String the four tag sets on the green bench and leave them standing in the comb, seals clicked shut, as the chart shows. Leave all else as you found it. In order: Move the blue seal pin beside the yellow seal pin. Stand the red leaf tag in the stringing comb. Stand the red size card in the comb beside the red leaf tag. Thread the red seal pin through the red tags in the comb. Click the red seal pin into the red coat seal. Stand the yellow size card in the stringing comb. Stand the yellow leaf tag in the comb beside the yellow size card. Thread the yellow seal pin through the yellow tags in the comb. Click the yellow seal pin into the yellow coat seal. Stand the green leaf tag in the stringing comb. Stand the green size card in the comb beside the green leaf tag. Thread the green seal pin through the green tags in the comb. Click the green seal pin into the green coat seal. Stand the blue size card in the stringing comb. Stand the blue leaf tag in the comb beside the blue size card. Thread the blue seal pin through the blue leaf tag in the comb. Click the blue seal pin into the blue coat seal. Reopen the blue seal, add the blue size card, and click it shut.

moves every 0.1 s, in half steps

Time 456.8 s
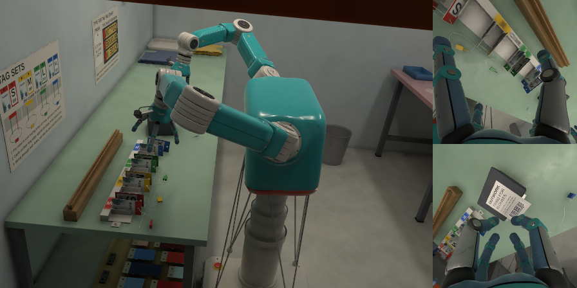C528 R467651652478596483598521495038t500474626i528500626m500525626r472500626e533596708 L461652545481596518402480504126t500573623i596500609m500428624r406500611e495593468

Rt500454498i564500486m500546498r436500486 Lr498500498
Rt500467495i549500481m500535495r450500482 Lr498500498
Rt500482495i526500485
Ri511500492r489500492 Lr498500498
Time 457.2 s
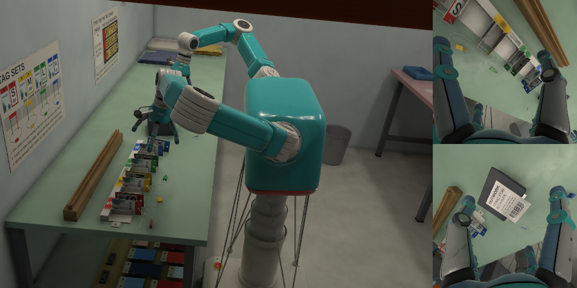C528 R467651652478596483598521495126t500429624i590500613m500570624r409500613e533596708 L461652545481596518402480504126t500573623i596500608m500428624r407500611e495593468

Ri506500495r495500496
Rt500503500m500498499 Lt500496500m500503499r496500497
R504500498501502497500t500513500m500489500 L502498499t500488500m500511499
R507504497501506497500 L501498497t500488500m500511500
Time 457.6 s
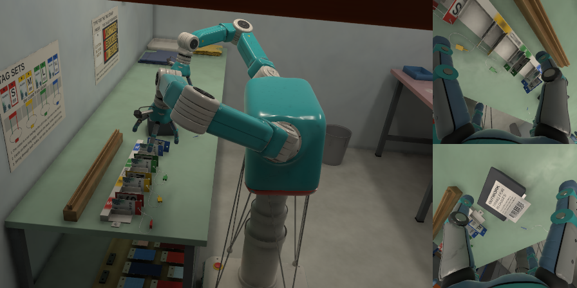C528 R467651652479596484598521495126t500429623i596500609m500570624r404500609e533596708 L461652545481596518402480504126t500570623i596500608m500430624r406500611e495593468

R511508495501510497500t500511499m500489499 L500498496t500489500m500511500
R513510495501512497500t500507499m500490499 L502498495t500493500m500511500
R513510495501512497500t500505500m500489500 L502498495t500495500m500511500
R512512493501512497500t500505500m500488500 L501496493t500495500m500511500
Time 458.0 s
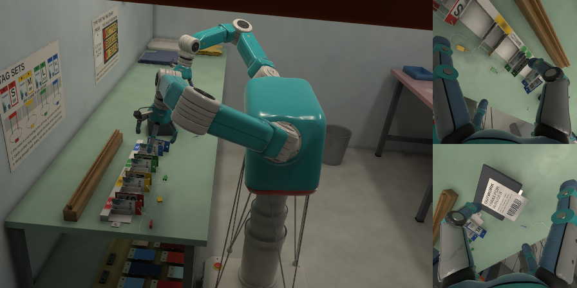C528 R470653651480597486597518487097t500444623i596500608m500554623r404500609e533596708 L461652544481596518402479504097t500556623i596500608m500446623r404500608e496593467

R512512493500512496500t500505500m500488499 L502496495t500495500m500511500e506494498
R513510495500512496500t500507500m500488497 L502498495t500493500m500511497
R513510495501512497500t500508500m500488492 L502498495t500492500m500512494
R513510495501512497500t500508500m500486489 L501498493t500492500m500512490
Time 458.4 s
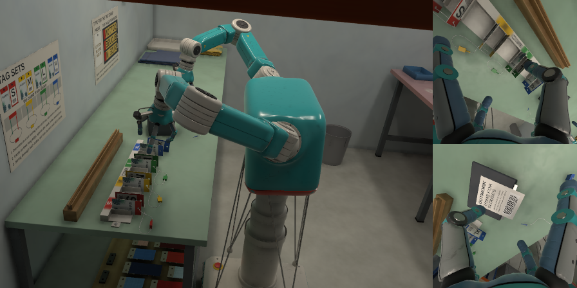C528 R472657650481598488596516478074t500452623i596500608m500540620r404500609e532596707 L461652543481596518402479504075t500548623i596500608m500460621r404500608e497592466

R513512495500512496500t500508498m500488491 L500496494t500492498m500512490
R513512495500512496500t500508495m500489495e496494495 L500496496t500493495m500511493
R512510493501512497500t500510492m500490498 L502498495t500491493m500511497
R512510493501512497500t500512490m500487499 L501498493t500488490m500511499
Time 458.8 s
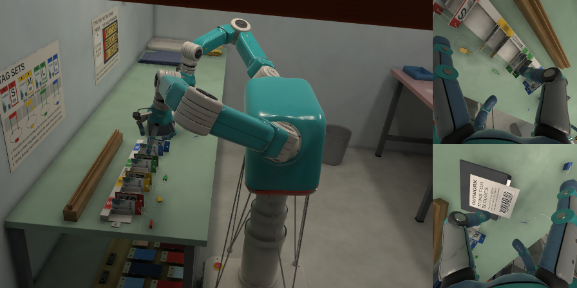C528 R474660649483598490594513469050t500462618i596500608m500526611r404500609e531595707 L461652542481596518402480504052t500538619i596500608m500473611r404500608e497593465

R513512495501512497500t500511493m500488500 L501496493t500488492m500512500
R513512495501512497500t500509496m500495500 L502496495498502501500t500491495m500508500
R512510493500512496500t500506499m500495500 L502498495t500494498m500505500
R512510493500512496500t500505500 L500498496t500495500m500504500
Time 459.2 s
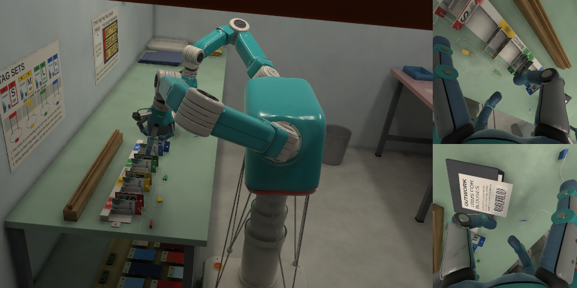C528 R477663647485599492591511460028t500475611i596500608m500516611r404500609e530595706 L461652540480596518402479505029t500526611i596500608m500484612r404500608e498593464

R513510495501512497500t500505500 L500498496t500496500
R513512495501512497500t500507500 L502496495t500493500
R513512495500512496500 L502496495
R513510495500512496500t500505500 L501498493t500495500
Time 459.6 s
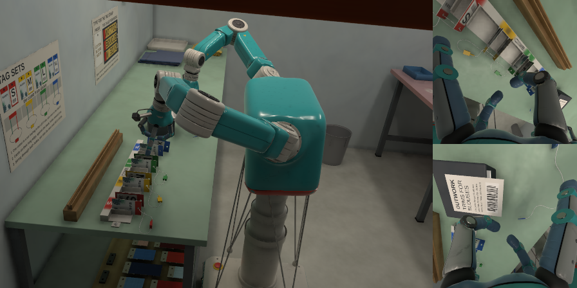C528 R480666646487599494587508452018t500482612i596500608m500514611r404500609e528595705 L461652539480596518402479505019t500519611i596500608m500486612r404500608e498593463

R513510495501514497500t500505500 L501498493t500495500
R512512493501512497500t500501498i499500501m500497498 L502496495t500495500
R512512493501512497500t500502500i500500501m500499500 L502496495t500499499i499500501m500504498r501500501
R513512495501512497500t500502500 L502498495t500499500i501500500m500500499r501500500
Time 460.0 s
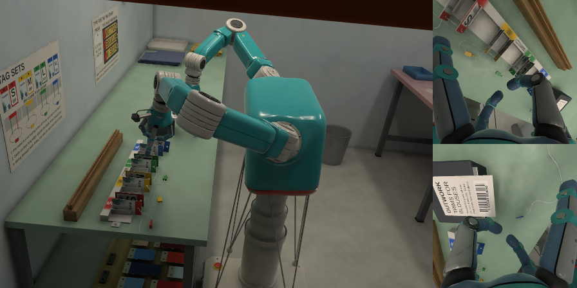C528 R482669645489599496582506444014t500485610i596500608m500512611r404500609e526595704 L461652538480596518402479505013t500514611i596500608m500487611r404500608e499593462

R513510495500512496500m500501501 L502498495r501500500
R513510495500512496500t500501500 L500498496r499500499
R513512495501512497500i501500499 L500498494t500499500i499500501m500499501
R512512493501512497500i502500498 L501496493i501500499r499500500
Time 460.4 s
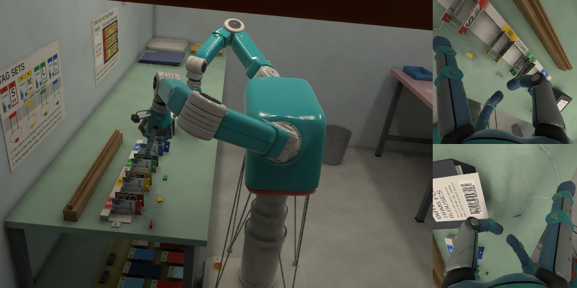C528 R484672644492600497578505437012t500487611i595500610m500513611r404500609e524595704 L461652537481596518402479505014t500514611i596500609m500487611r404500608e499593461

R512510493500512496500e490494491 L502496495i501500499
R511510495500512496500 L502498495
R511510495501512497500 L501498493
R513512495501512497500 L501498493
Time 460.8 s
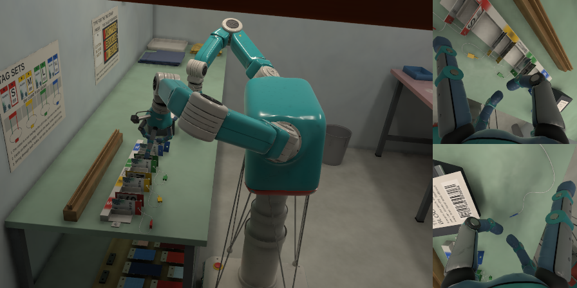C528 R487675642495600498571502429012t500487611i595500610m500513611r404500609e522595702 L461652535480596518402479505013t500513611i595500609m500486611r404500608e500594460

R512512493501512497500 L502498495
R513512495501512497500 L502496495
R513512495500512496500 L500496496
R513512495500512496500 L500498496
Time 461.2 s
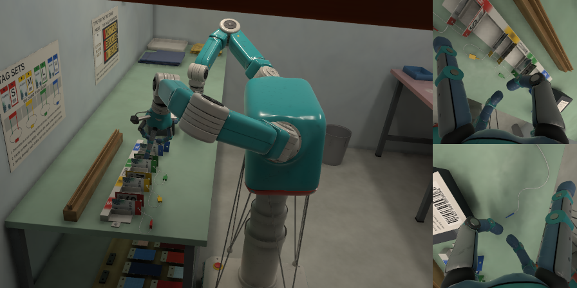C528 R489678641497600499564501423012t500487611i595500610m500513611r404500609e520595701 L461652534480596518402479505013t500513611i595500609m500486611r404500609e501594459

R512510493501514497500 L501498493
R512510493501512497500 L501498493
R511508495501510497500 L502496495
R507506497499508498500 L502496495
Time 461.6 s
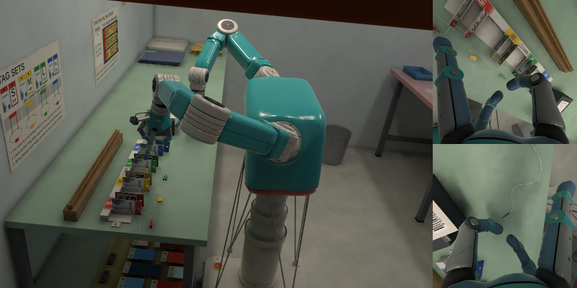C528 R492681640500600500557500418012t500487611i595500610m500513611r404500609e518596699 L461652533480596518402479505013t500513611i595500609m500486611r404500609e501594458

hold
L501498497
R503498501 L501498497
hold
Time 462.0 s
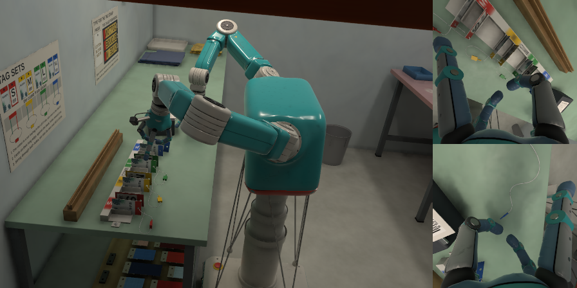C528 R492682640500600499555499416012t500487611i595500610m500513611r404500609e517596699 L461652532480596518402479505013t500513611i595500609m500486611r404500609e502594458

hold
R505532502500506500500 L502498499501500502500
R508562503502510499500
R506562504500508500500e471524488
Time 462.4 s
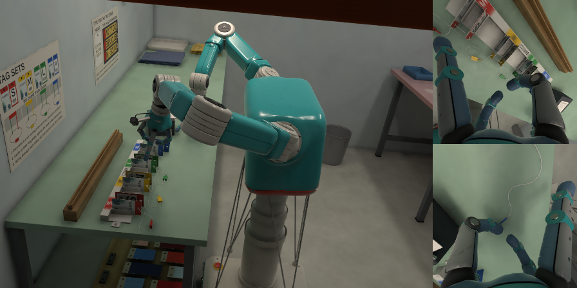C528 R493687640501600500552499415012t500487611i595500610m500513611r404500609e514600699 L461652532480596518402479505013t500513611i595500609m500486611r404500609e502594457

R505548502501506502500e477520492
R505532502501504502500e485516495 L503496501
R503520501
R500508500
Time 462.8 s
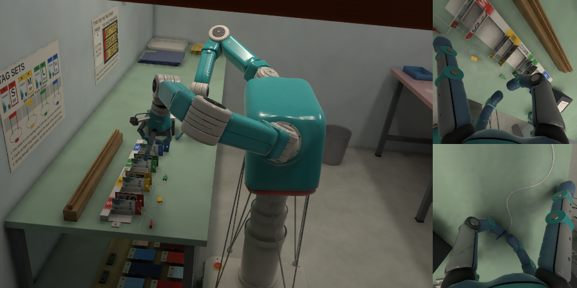C528 R493697640500600500549500413012t500487611i595500610m500513611r404500609e511603697 L461652532480596518402479505013t500513611i595500609m500486611r404500609e502594458

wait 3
Rm500501501
hold
Rt500499501m500502501
hold
Rt500503501m500497501
Rt500504501m500496501
Rt500504501
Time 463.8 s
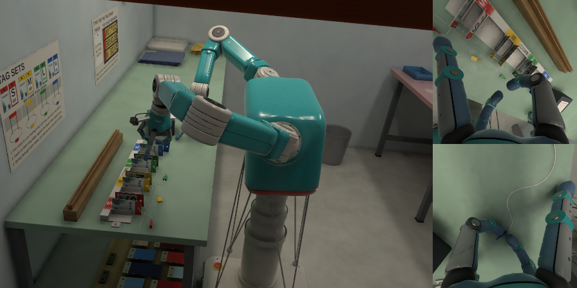C528 R493697640500600500549500413009t500489611i595500610m500512611r404500609e511603697 L461652532480596518402479505013t500513611i595500609m500486611r404500609e502594458

Rt500504500m500495500
Rt500504500m500495500
Rt500504500
Rt500500499m500499500
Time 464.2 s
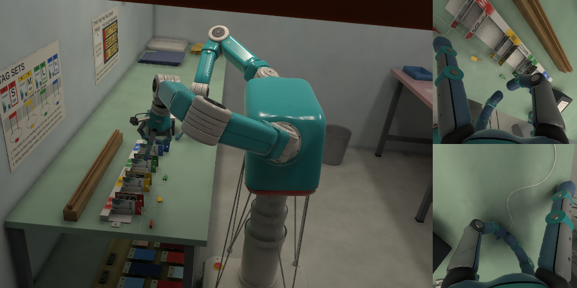C528 R493697640500600500549500413000t500494611i595500610m500507611r404500609e511603697 L461652532480596518402479505013t500513611i595500609m500486611r404500609e502594458

Rt500502498i500500499m500497497r501500501
Ri498500501m500496496r503500503
Rt500503498i497500502m500495497r504500504
Ri498500501r505500504
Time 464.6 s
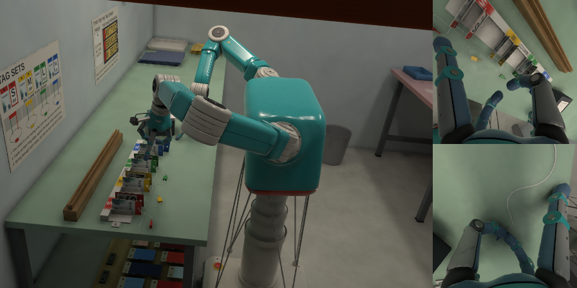C528 R493698640500600500549500413000t500494610i592500612m500506610r405500610e511603697 L461652532480596518402479505013t500513611i595500609m500486611r404500609e502594458

Ri499500501
Ri499500501
R503496501
R503480501
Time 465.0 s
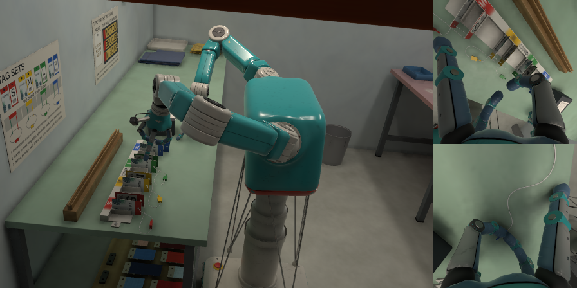C528 R493697640500600500549500413000t500493610i591500613m500506610r409500613e511603697 L461652532480596518402479505013t500513611i595500609m500486611r404500609e502594458

R502456506t500504498i498500501r503500502
R498422527501494502500i498500502m500494496r501500501
R495396556500488504500t500505497i498500502m500493495r501500501
R497380595500480506500t500505496i495500503m500492494
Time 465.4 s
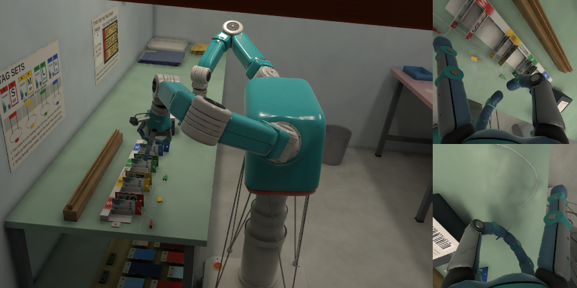C528 R492679650497600500554502416000t500494611i589500615m500506611r413500616e525598705 L461652532480596518402479505013t500513611i595500609m500486611r404500609e502594458

R495372626499474509500i496500503r501500501
R492368640500470511500
R493366642502470510500
R494368615502470510500
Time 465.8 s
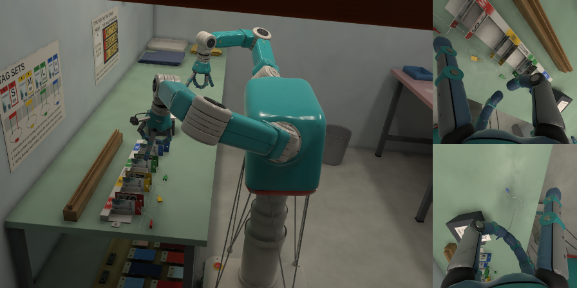C528 R491653676490599499569506428000t500494611i584500618m500506611r414500617e557605716 L461652532480596518402479505013t500513611i595500609m500486611r404500609e502594458

R497372580500470511500r501500501
R497372538502472510500
R499376507502472510500
R501396487502476510500
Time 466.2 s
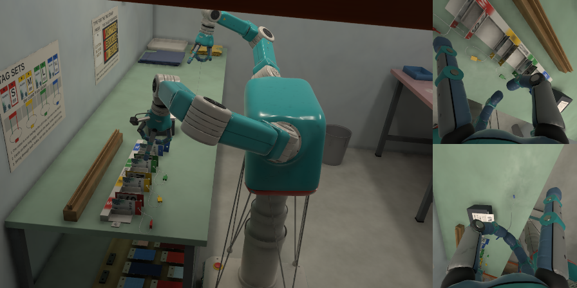C528 R490626686482598496583513445000t500494611i585500618m500506611r415500618e559604716 L461652532480596518402479505013t500513611i595500609m500486611r404500609e502594458

R502424475501480508500
R502452462500484506500
R501474450500488504500
R503488436500490504500e487476490
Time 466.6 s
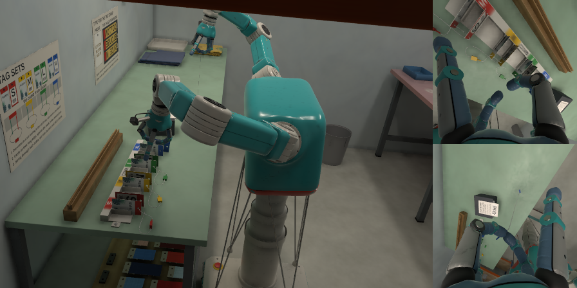C528 R491614677477597494588518457000t500494611i585500618m500506611r416500618e555599714 L461652532480596518402479505013t500513611i595500609m500486611r404500609e502594458

R505494424500490504500e486472488
R507496413500490504500e478468483
R504498401502492504500
R505496387500492504500
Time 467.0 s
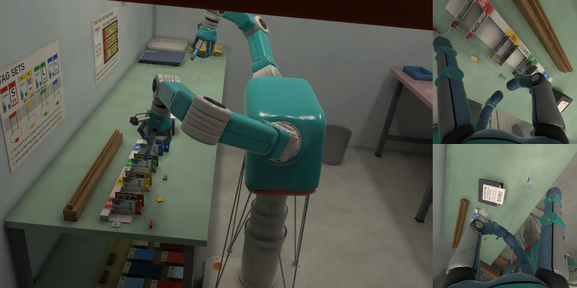C528 R491614656474596493591521463000t500494611i585500618m500506611r416500618e550592711 L461652532480596518402479505013t500513611i595500609m500486611r404500609e502594458

R507496378499490503500
R506498371499490503500e449436446
R505498368500492504500e448432433
R507498367500492504500e448436422
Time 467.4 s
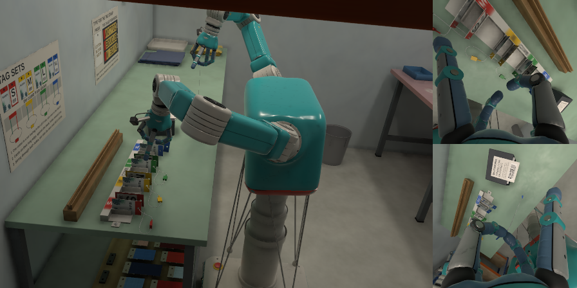C528 R492614631473596492592523469000t500494611i585500618m500506611r416500618e539578698 L461652532480596518402479505013t500513611i595500609m500486611r404500609e502594458

R507498367498490505500e448440413
R507496367498490505500e451444405
R508496369499492503500e456450397
R506498370499492503500e462460390
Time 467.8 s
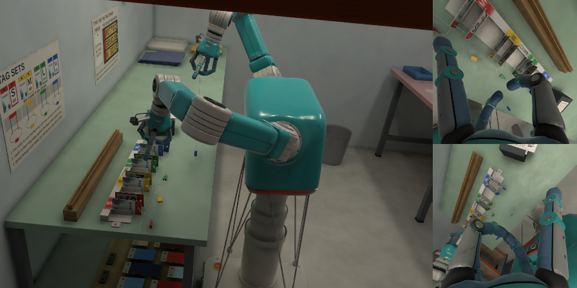C528 R494614602471595490593526475000t500494611i585500618m500506611r416500618e528565677 L461652532480596518402479505013t500513611i595500609m500486611r404500609e502594458

R505498372498490505500e469468390
R507496382498490505500
R508496395500490504500
R506498406500490504500
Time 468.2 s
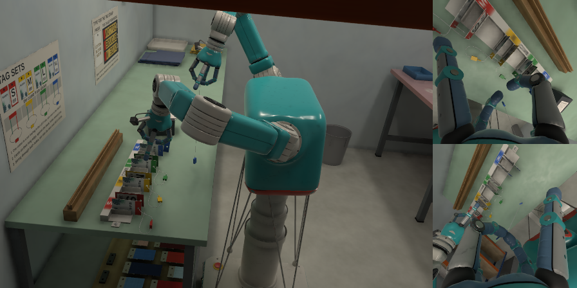C528 R495614575469594488594528482000t500494611i585500618m500506611r416500618e522560653 L461652532480596518402479505013t500513611i595500609m500486611r404500609e502594458

R504498418498492505500
R504498433500492504500
R505498444500490504500
R503498455499490503500
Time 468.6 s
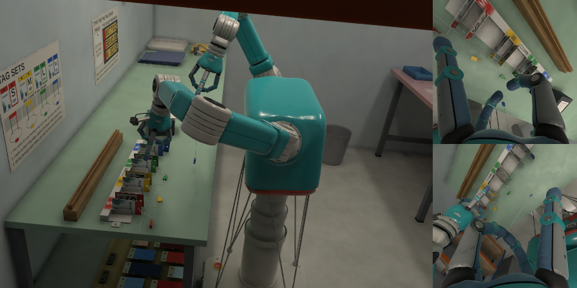C528 R496614558467593485594531490000t500494611i585500618m500506611r416500618e520560639 L461652532480596518402479505013t500513611i595500609m500486611r404500609e502594458

R504496468499490503500
R503498481500492504500
R502498490500492504500
R503498497499494503500
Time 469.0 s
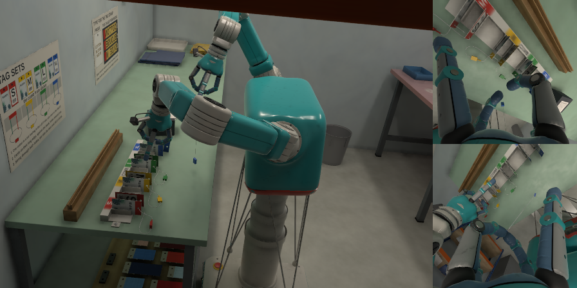C528 R496614554466593483594534496000t500494611i585500618m500506611r416500618e520560635 L461652532480596518402479505013t500513611i595500609m500486611r404500609e502594458

hold
hold
hold
hold
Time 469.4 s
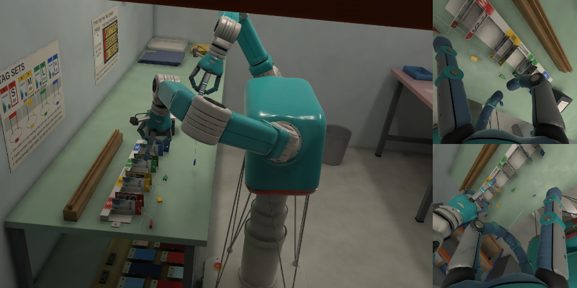C528 R496614554466592482594534496000t500494611i585500618m500506611r416500618e520560635 L461652532480596518402479505013t500513611i595500609m500486611r404500609e502594458

hold
hold
hold
hold
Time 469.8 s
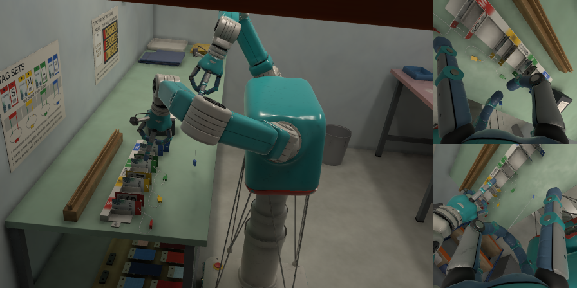C528 R496614554466592482594534496000t500494611i585500618m500506611r416500618e520560635 L461652532480596518402479505013t500513611i595500609m500486611r404500609e502594458

hold
hold
hold
hold
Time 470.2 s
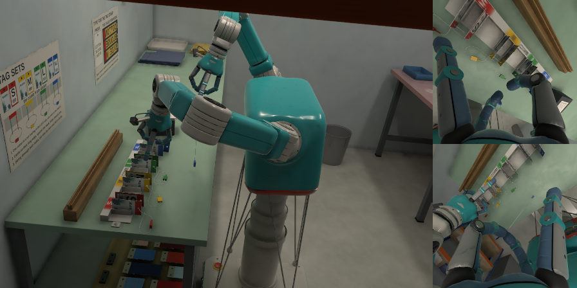C528 R496614554466592482594534496000t500494611i585500618m500506611r416500618e520560636 L461652532480596518402479505013t500513611i595500609m500486611r404500609e502594458

hold
hold
hold
hold
